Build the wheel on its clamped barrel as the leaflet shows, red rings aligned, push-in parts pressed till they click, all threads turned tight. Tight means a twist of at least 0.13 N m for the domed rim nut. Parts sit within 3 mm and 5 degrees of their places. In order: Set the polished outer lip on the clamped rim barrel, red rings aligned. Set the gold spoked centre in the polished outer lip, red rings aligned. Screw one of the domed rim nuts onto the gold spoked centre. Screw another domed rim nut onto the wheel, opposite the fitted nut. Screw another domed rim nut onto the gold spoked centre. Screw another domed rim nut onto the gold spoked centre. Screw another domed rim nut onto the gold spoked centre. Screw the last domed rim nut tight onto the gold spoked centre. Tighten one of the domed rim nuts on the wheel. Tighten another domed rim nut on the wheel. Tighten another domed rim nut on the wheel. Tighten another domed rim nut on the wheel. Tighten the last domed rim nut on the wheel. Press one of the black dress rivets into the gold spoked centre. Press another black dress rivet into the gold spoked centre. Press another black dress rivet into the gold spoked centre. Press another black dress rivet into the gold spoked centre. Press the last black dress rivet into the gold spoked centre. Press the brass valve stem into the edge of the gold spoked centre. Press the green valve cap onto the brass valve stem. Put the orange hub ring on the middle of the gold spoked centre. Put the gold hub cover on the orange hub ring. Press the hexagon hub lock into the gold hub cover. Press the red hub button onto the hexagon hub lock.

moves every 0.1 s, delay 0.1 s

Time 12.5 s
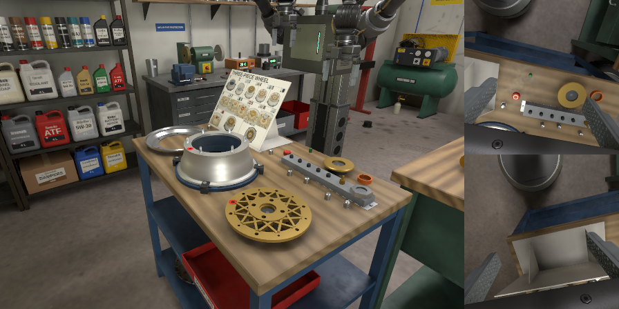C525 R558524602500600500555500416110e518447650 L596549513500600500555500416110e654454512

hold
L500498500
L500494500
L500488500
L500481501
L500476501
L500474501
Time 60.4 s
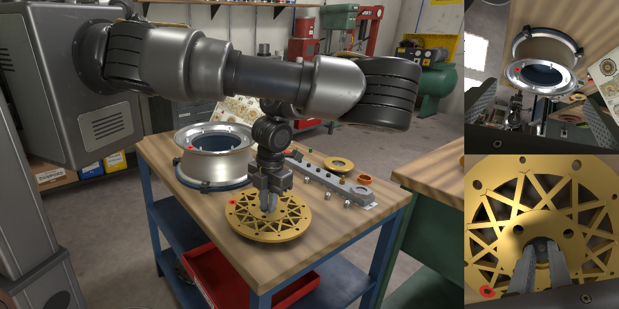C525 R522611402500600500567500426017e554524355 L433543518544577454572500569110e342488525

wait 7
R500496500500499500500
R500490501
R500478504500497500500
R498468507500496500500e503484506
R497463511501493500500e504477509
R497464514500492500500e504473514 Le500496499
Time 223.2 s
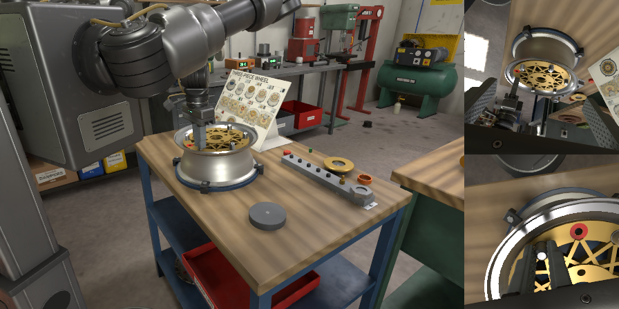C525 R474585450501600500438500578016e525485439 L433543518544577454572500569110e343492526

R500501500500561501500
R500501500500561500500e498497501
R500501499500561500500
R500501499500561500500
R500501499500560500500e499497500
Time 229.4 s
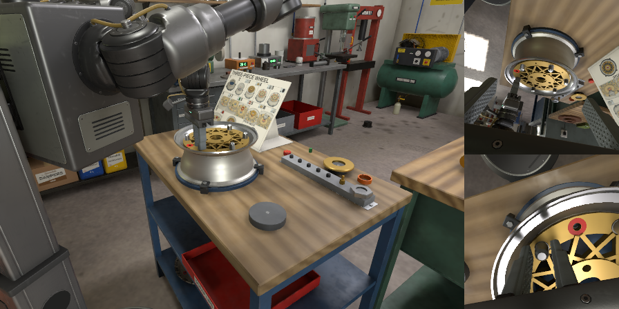C525 R474586450500600500442500581024e525485439 L433543518544577454572500569110e343492526

R500500500500451500500
R500499500500473500500
hold
R500500500
R500500500500501500476
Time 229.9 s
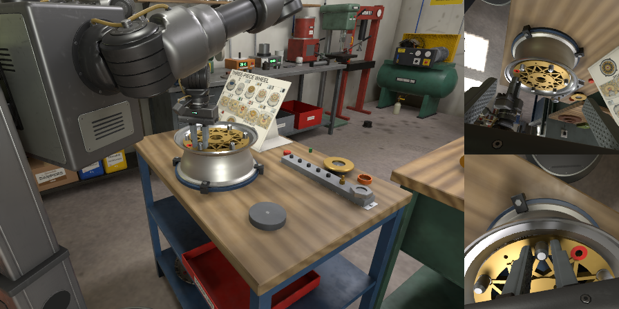C525 R474586450500600500404500528024e526486439 L433543518544577454572500569110e343492526

hold
R500500500500500500500
hold
hold
hold
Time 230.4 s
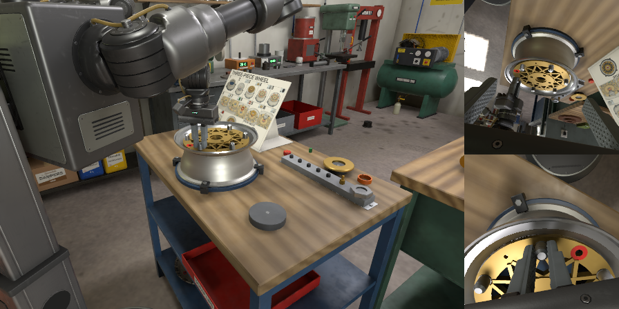C525 R474586450500600500404500529016e526486439 L433543518544577454572500569110e343492526

R500500500500513500500
R500500500500535500500
R500500500500553500500e497498501
R500500500500560500500
R500500500500561500500e497495501
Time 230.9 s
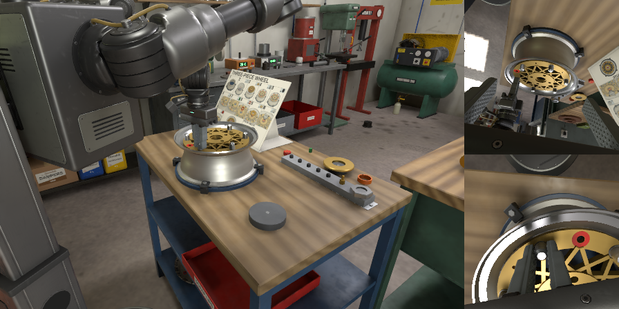C525 R474586450500600500423500563016e526486439 L433543518544577454572500569110e343492526

R500500500500561500500
R500500500500561500500
R500500500500562500500e498497500
R500500500500562500500
R500500500500561500500
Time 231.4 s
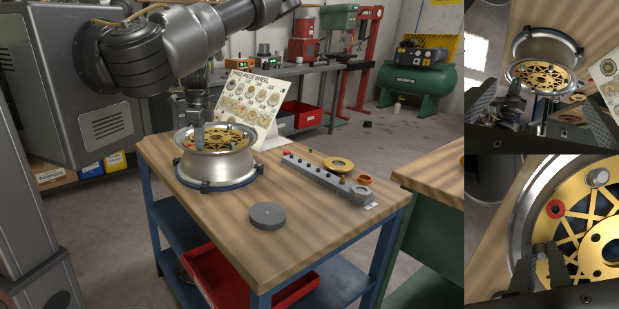C525 R474586450500600500526500596016e525484439 L433543518544577454572500569110e343492526

R500500500500562500500e499496500
R500500500500562500500
R500500500500561500500
R500500500500561500500e498497500
R500500500500562500500
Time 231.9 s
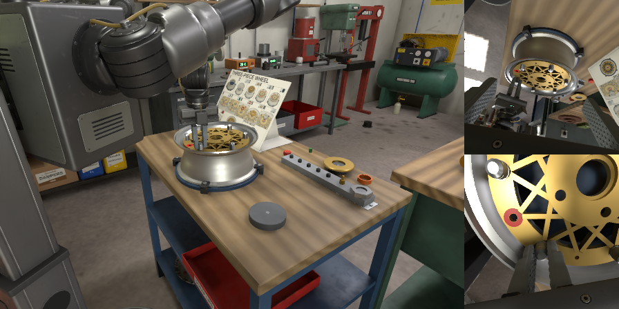C525 R474586450500600500597500526016e524483439 L433543518544577454572500569110e343492526

R500500500500562500500
R500500500500562500500e498497501
R500500500500561500500
R500500500500561500500
R500500500500561500500e498497500
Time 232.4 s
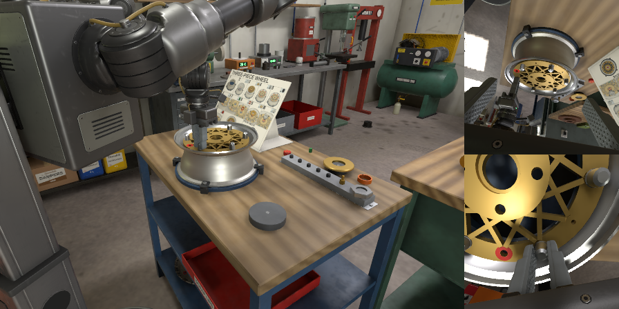C525 R474586450500600500570500429016e523482439 L433543518544577454572500569110e343492526

R500500500500561500500
R500500500500561500500
R500500500500562500500e497496500
R500500500500562500500
R500500500500561500500
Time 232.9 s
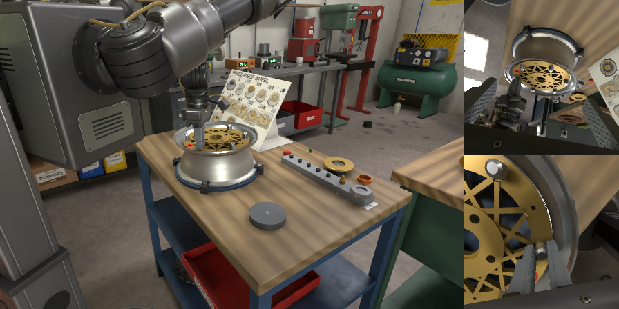C525 R474586450500600500473500404016e523480439 L433543518544577454572500569110e343492526

R500500500500561500500
R500500500500561500500e497496501
R500500500500561500500
R500500500500549500500
R500500500500527500500
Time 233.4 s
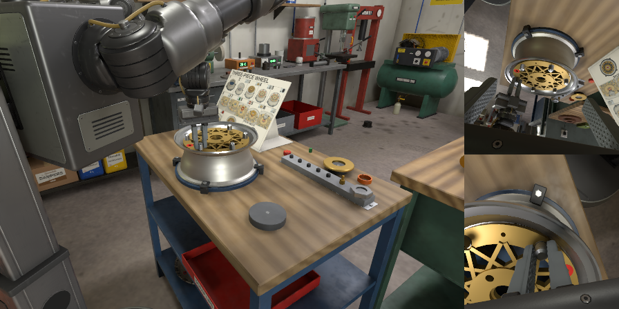C525 R474586450500600500407500464016e522479440 L433543518544577454572500569110e343492526

hold
R500500500500501500500
hold
hold
R500500500500500500510
R500500500500500500508
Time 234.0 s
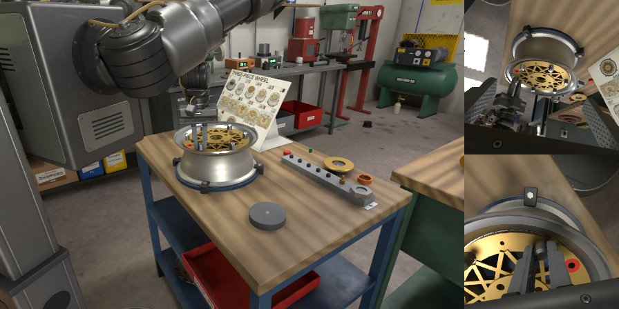C525 R474586450500600500401500488016e522479439 L433543518544577454572500569110e343492526

hold
hold
R500500500500496500500
R500500500500476500500
R500500500500455500500e499500500
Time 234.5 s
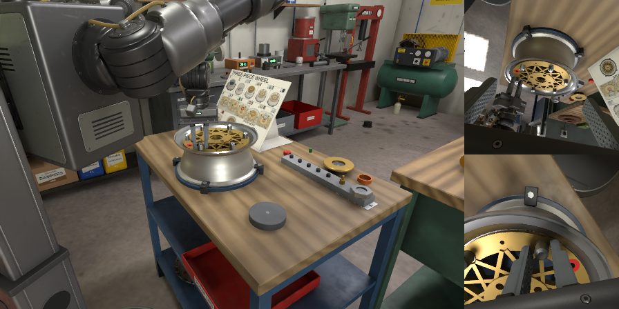C525 R474586450500600500401500483024e522479440 L433543518544577454572500569110e343492526

R500500499500442500500
R500500499500439500500
R499500499500439500500
R500500500500439500500e500502501
R500500500500439500500
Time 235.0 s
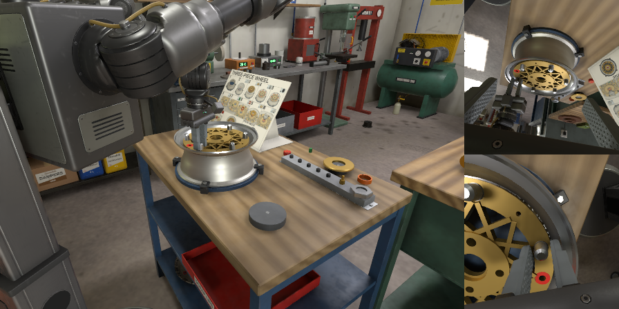C525 R474586450500600500450500413024e522480439 L433543518544577454572500569110e343492526

R500500501501438500500
R500500500501439500500e501502499
R500499500500439500500
R500499500500439499500
R500500500500439500500
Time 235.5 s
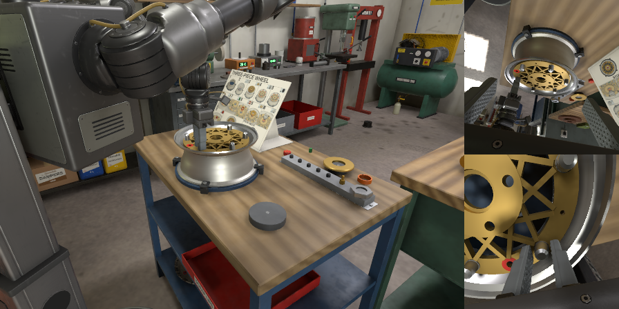C525 R474586450500600500558500419024e523481439 L433543518544577454572500569110e343492526

R500501499500438500500e501503500
R500500499500439500500
R500499500501439500500
R500500500500439500500e502502500
R500500500500439500500
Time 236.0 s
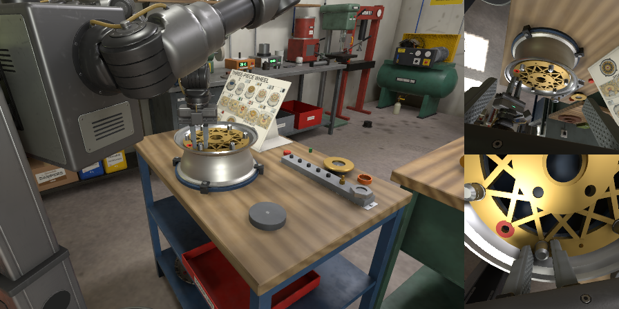C525 R474586450500600500599500510024e524483439 L433543518544577454572500569110e343492526

R500500500500439500500
R500500500500439500500e501502500
R500500500500439500500
R500500500500439500500
R500500500500439500500e502503499
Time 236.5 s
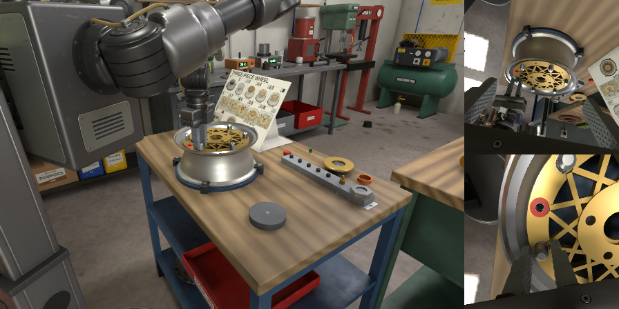C525 R474586450500600500550500586024e524484439 L433543519544577454572500569110e343492526

R500500500500438500500
R500500500500439500500
R500500499500439500500e501502500
R500500499500438500500
R500499500500438500500
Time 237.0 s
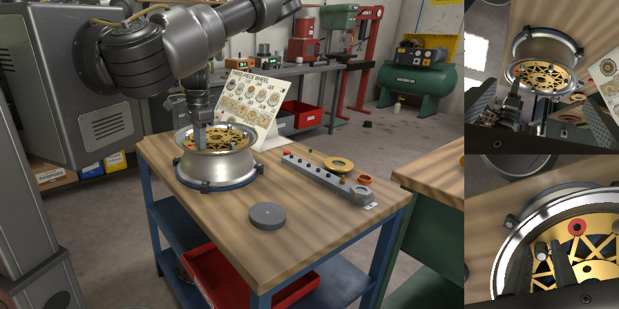C525 R474586450500600500451500587024e525486439 L433543519544577454572500569110e343492526

R500500500500443500500e502502499
R500500500500463500500
R500500500500483500500
hold
R500500500500500500476
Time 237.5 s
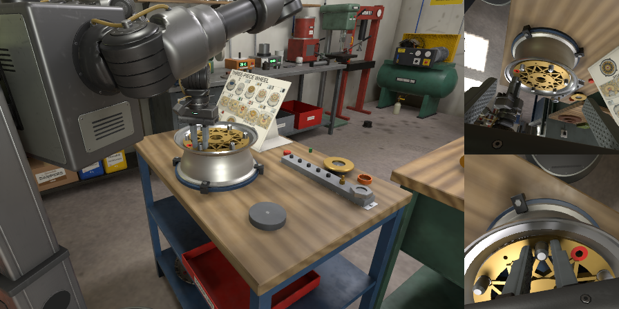C525 R474586450500600500404500528024e526486439 L433543518544577454572500569110e343492526

hold
hold
hold
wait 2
R500500500500504500500
R500500500500524500500
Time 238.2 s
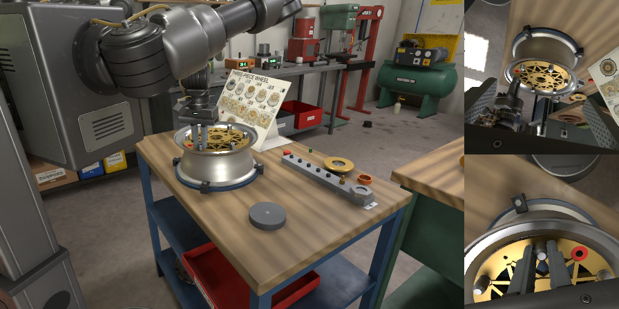C525 R474586450500600500404500529016e526486439 L433543518544577454572500569110e343492526

R500500500500545500500
R500500500500558500500e497496501
R500500500500561500500
R500500500500561500500
R500500500500561500500e499497500
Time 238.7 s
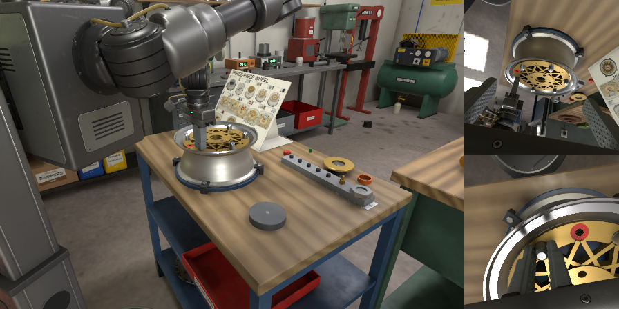C525 R474586450500600500438500578016e525485439 L433543518544577454572500569110e343492526

R500500500500561500500
R500500500500562500500
R500500500500562500500e498497501
R500500500500562500500
R500500500500561500500
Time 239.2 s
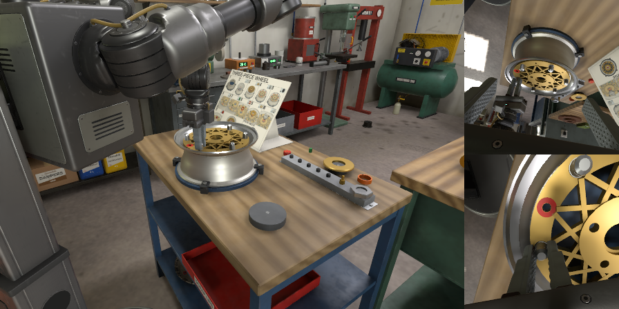C525 R474586450500600500546500589016e525484439 L433543518544577454572500569110e343492526

R500500500500562500500e498496500
R500500500500562500500
R500500500500561500500
R500500500500561500500e497497501
R500500500500562500500
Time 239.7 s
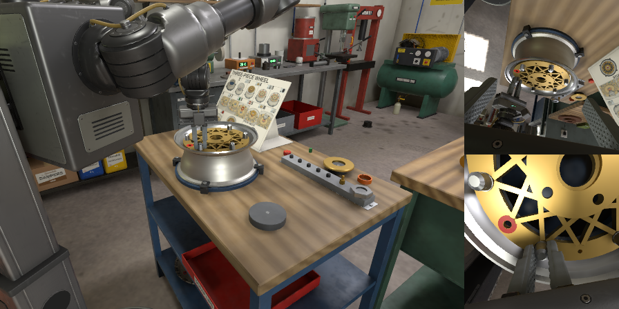C525 R474586450500600500600500505016e524483439 L433543518544577454572500569110e343492526

R500500500500561500500
R500500500500562500500e499497500
R500500500500561500500
R500500500500562500500
R500500500500561500500e498496500
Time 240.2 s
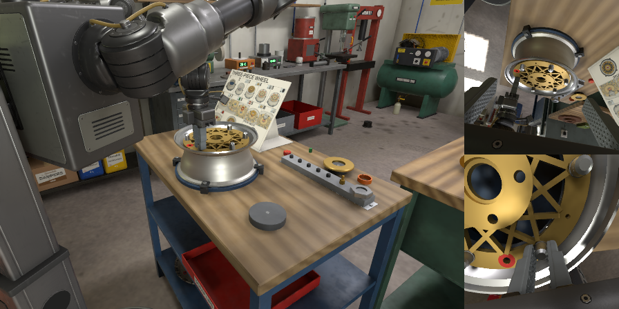C525 R474586450500600500554500416016e523482440 L433543518544577454572500569110e343492526

R500500500501562500500
R500500500501561500500
R500500500500561500500e498497500
R500500500500561500500
R500500500500562500500
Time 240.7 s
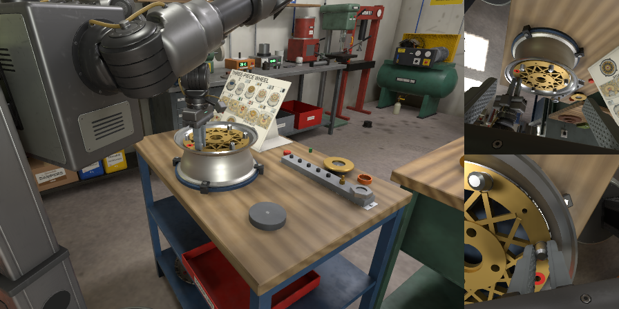C525 R474586450500600500454500411016e522480440 L433543519544577454572500569110e343492526

R500500500500562500500e499497500
R500500500500558500500
R500500500500538500500
R500500500500516500500
hold
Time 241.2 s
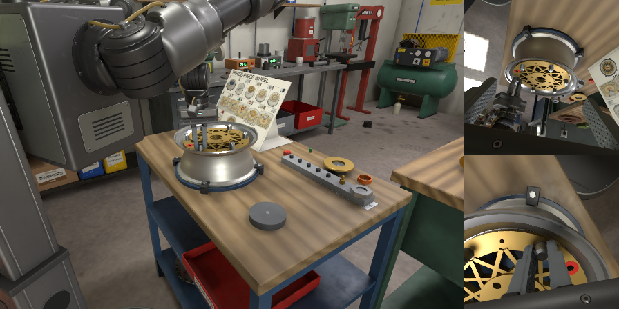C525 R474586450500600500401500484016e521479440 L433543518544577454572500569110e343492526

hold
R500500500500500500510
R500500500500500500508
hold
hold
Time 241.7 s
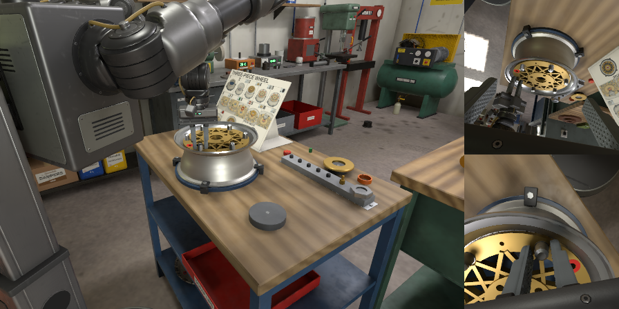C525 R474586450500600500401500488024e521479440 L433543518544577454572500569110e343492526

R500500500500496500500
R500500500500479500500
R500500500500459500500e500500500
R500500499500446500500
R500499499500444500500
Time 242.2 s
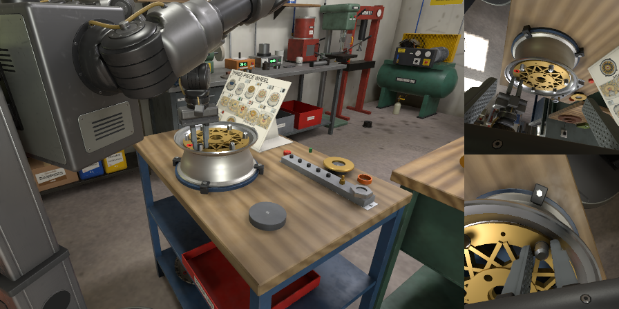C525 R474587450500600500412500453024e522480440 L433543518544577454572500569110e343492526

R499499500500444500500e502502500
R500500500500444500500
R500500500500443500500
R500500500500443500500e501502500
R500500500500444500500
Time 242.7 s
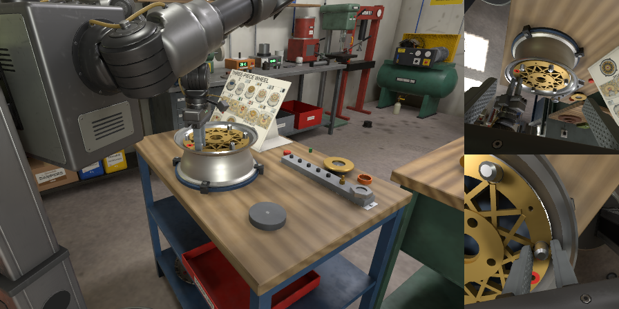C525 R474586450500600500488500401024e522481440 L433543518544577454572500569110e343492526

R500500500500444500500
R500500500500444500500e501503500
R500500500500444500500
R500500500500443500500e500500500
R500500499500444500500
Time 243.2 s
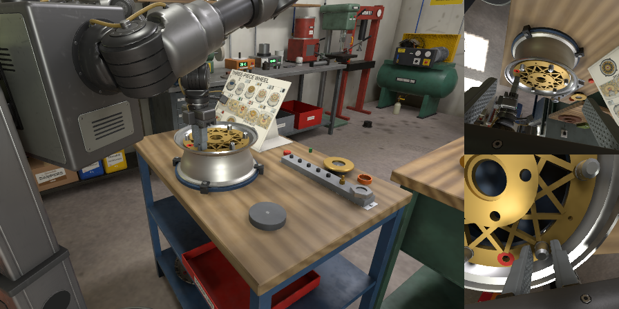C525 R474586450500600500568500426024e523482440 L433543518544577454572500569110e343492526

R500500500500444500500
R500500499500444500500e501502500
R500500500500444500500
R500499500500447500500
R500500500500465500500
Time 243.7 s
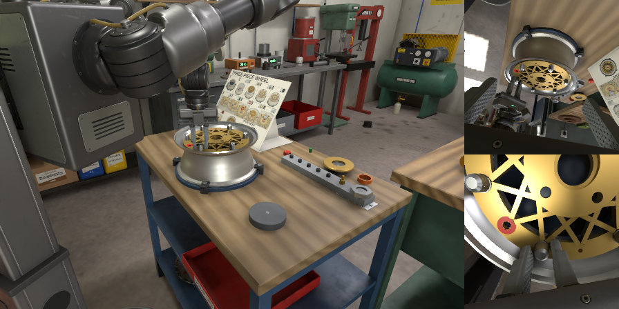C525 R474586450500600500598500522024e523483440 L433543518544577454572500569110e343492526

R500500500500485500500
hold
R500500500500500500476
hold
hold
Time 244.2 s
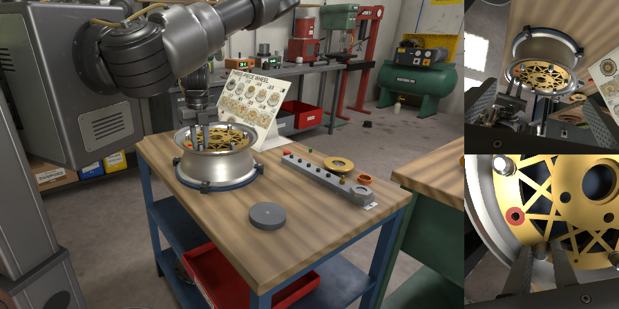C525 R474586450500600500590500543024e524484440 L433543518544577454572500569110e343492526

hold
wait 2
R500500500500504500500
R500500500500523500500e499497500
R500500500500545500500
R500500500500558500500
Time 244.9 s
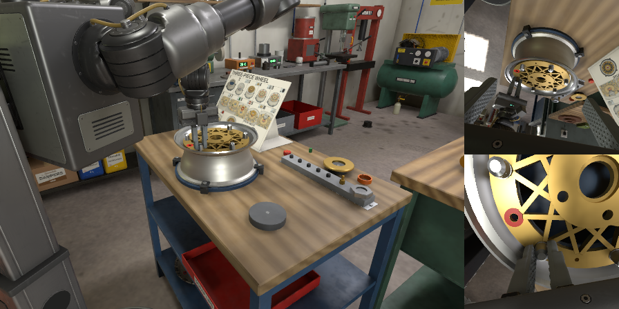C525 R474586450500600500595500533016e524484440 L433543518544577454572500569110e343492526

R500500500501561500500e499496500
R500500500501561500500
R500500500500562500500
R500500500500562500500e498496500
R499500500500561500500
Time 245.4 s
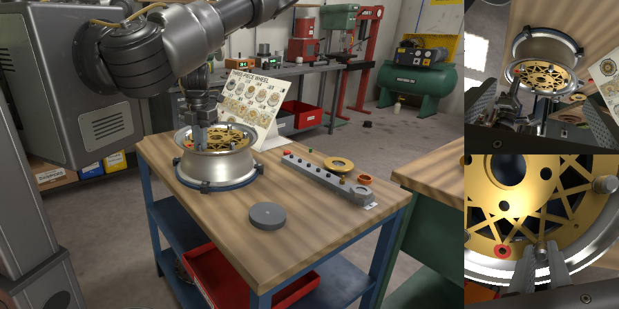C525 R474587450500600500577500436016e523482440 L433543518544577454572500569110e343492526

R499500500500561500500
R499500500500561500500e498497501
R500500500500562500500
R500500500500562500500
R500500500500562500500e499497500
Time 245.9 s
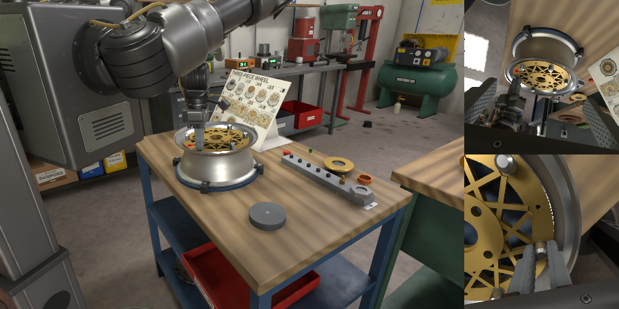C525 R474587450500600500484500401016e522481440 L433543518544577454572500569110e343492526

R501500500500559500500
R500500499500539500500
R500499500
R500499500500504500500
hold
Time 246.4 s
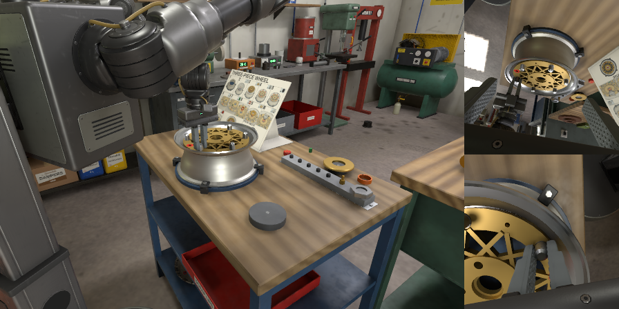C525 R474587450500600500421500439015e522480440 L433543518544577454572500569110e343492526

hold
hold
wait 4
R500499500501514500500
R500499500501526500500e497496500
R500499500500523500500
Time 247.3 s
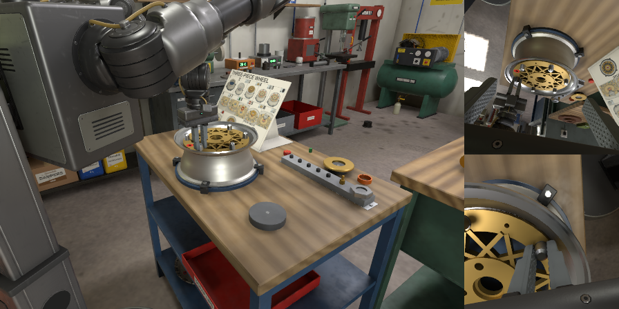C525 R474587450500600500417500444016e522480440 L433543518544577454572500569110e343492526

R500499499500511500500
hold
R500499500500501500500
hold
hold
R500499500500500500510
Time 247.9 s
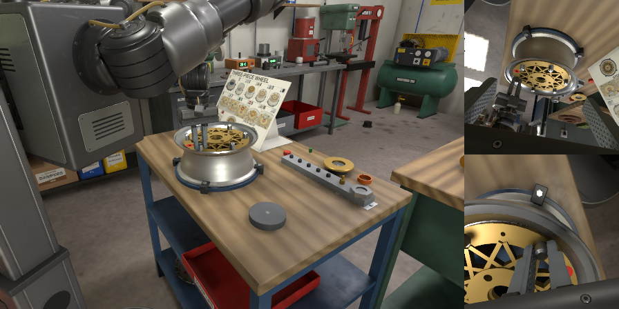C525 R474587450500600500408500462016e521479440 L433543519544577454572500569110e343492526

hold
hold
hold
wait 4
R500496499
R500491499
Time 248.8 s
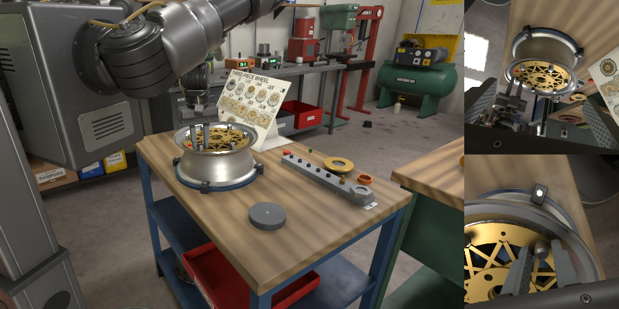C525 R474586450500600500408500462026e521479440 L433543518544577454572500569110e343492526

R501484503500496500500
R504478509500489500500
R509478518500477500500
R514482528500464500500
R518489536500452500500e503495494
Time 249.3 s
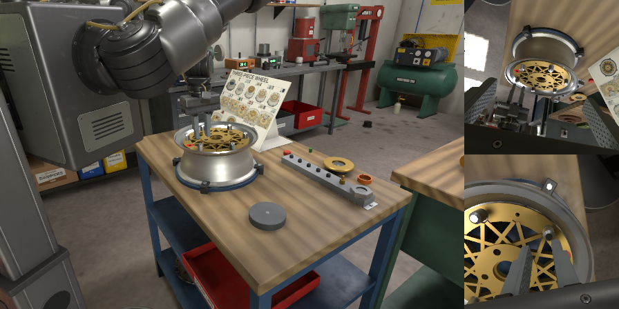C525 R476578454500600500418500443026e522473435 L433543518544577454572500569110e343492526

R521494542500445500500e499498499
R523498546500440500500e495500505
R523500546500440500500e492501508
R522500545501439500500e489500511
R522501545501439499500e485500514
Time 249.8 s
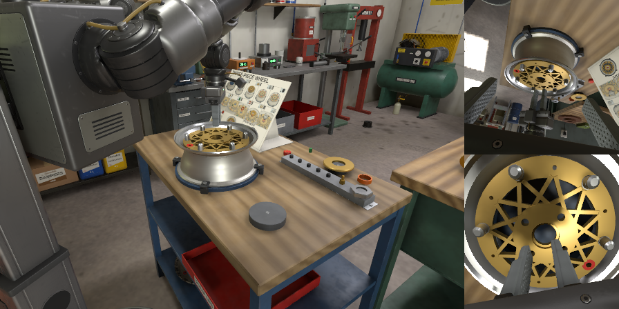C525 R486575473499600499488499401026e522472435 L433543519544577454572500569110e343492526

R521503541501439499500e489509515
R518510536501439499500e497522515
R513516526501442500500e503529513
R508522516500449500500e503528511
R504522507500459500500e503524508
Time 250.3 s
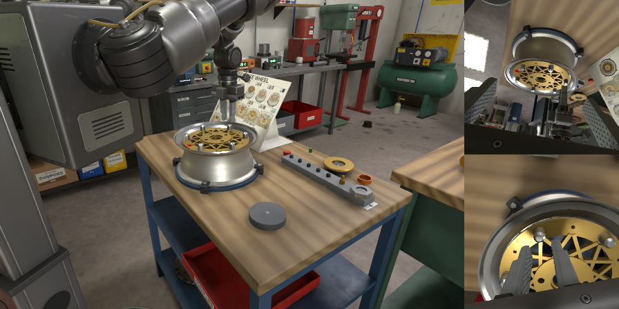C525 R495579492500600500579500438026e518479442 L433543519544577454572500569110e343492526

R501517503501471500500e502516505
R500510501501484499474e501507502
R500505499501493499500
R500501499500498500500
hold
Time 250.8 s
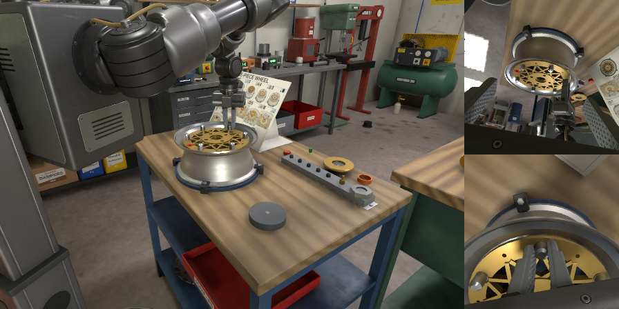C525 R496586494500600500598500478016e519486445 L433543518544577454572500569110e343492526

hold
hold
R500500500500513500500
R500500500500535500500
R500500500500553500500
R500500500500560500500
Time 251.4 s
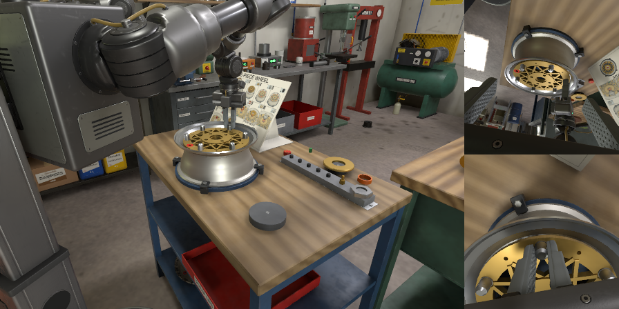C525 R496586494500600500592500460015e520487445 L433543519544577454572500569110e343492526

R500500500500561500500e505511499
R500500500500561500500
R500500500500562500500
R500500500500561500500
R499500500500561500500e501503500
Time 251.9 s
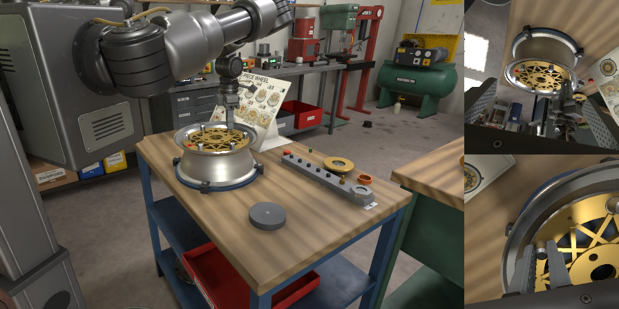C525 R496586494500600500512500401015e523493444 L433543519544577454572500569110e343492526

R499500500500562500500e500499500
R499500500500562500500e500499500
R500500500500562500500e500500500
R500500500500563500500
R500500500500562500500e500500500
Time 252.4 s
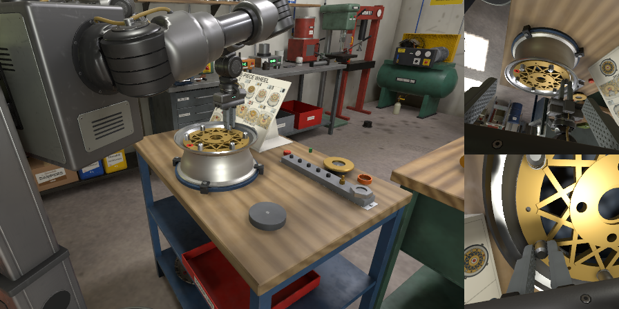C525 R496586494500600500421500439016e523494444 L433543519544577454572500569110e343492526

R500500500500549500500
R500500499500527500500e499497500
hold
hold
hold
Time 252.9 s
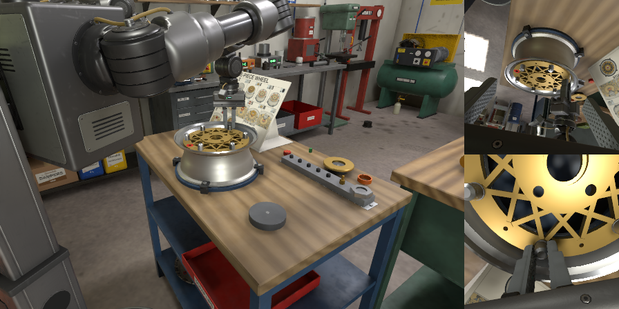C525 R496586494500600500400500500016e523494444 L433543518544577454572500569110e343492526

R500500500500515500500
R500500500500527500500
R500500500500523500500
R500500500500511500500
hold
